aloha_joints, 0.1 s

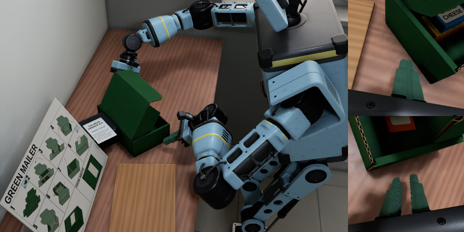R joints 93 27 -90 57 113 -52 -116, 647 -126 898, 18 58 -79, 68 52 53, 14. L joints 68 36 -90 129 0 -93 90, 429 112 886, 77 0 -64, -1 -100 0, 0. Torso joints 472. Base. Camera 314 1189 1982, 6 -74 -67, -100 -10 2
[1.187, 0.620, -1.574, 2.250, -0.001, -1.627, 1.568, 0.00, 1.626, 0.470, -1.566, 1.000, 1.974, -0.913, -2.019, 0.13, 0.472, 0.000, 0.000, 0.000]

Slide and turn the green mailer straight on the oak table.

[1.187, 0.623, -1.571, 2.243, 0.003, -1.616, 1.566, 0.00, 1.585, 0.375, -1.474, 0.784, 2.068, -1.065, -2.299, 0.13, 0.472, 0.000, 0.000, 0.000]
